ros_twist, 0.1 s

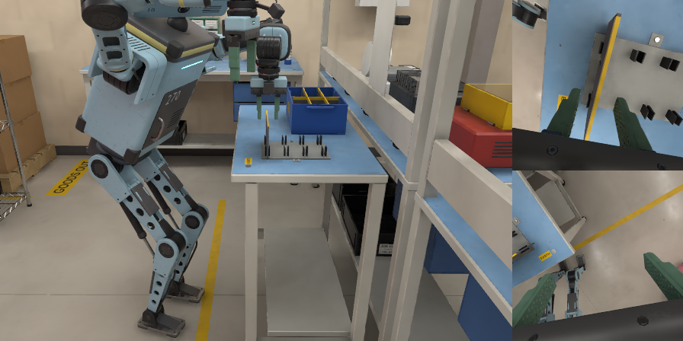R 484 -399 1177, 1 0 -100, 0 -100 0, 110. L 459 -79 983, 0 0 -100, 96 29 0, 42. Base. Camera 793 -1332 1348, -26 88 -40, 96 29 1

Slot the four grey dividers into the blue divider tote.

right_twist: {linear: {x: 0.000, y: 0.000, z: 0.000}, angular: {x: 0.00, y: 0.00, z: 0.00}}
right_gripper: {position: 0.110}
left_twist: {linear: {x: 0.002, y: 0.000, z: -0.111}, angular: {x: 0.00, y: 0.00, z: 0.00}}
left_gripper: {position: 0.042}
cmd_vel: {linear: {x: 0.000, y: 0.000}, angular: {z: 0.00}}
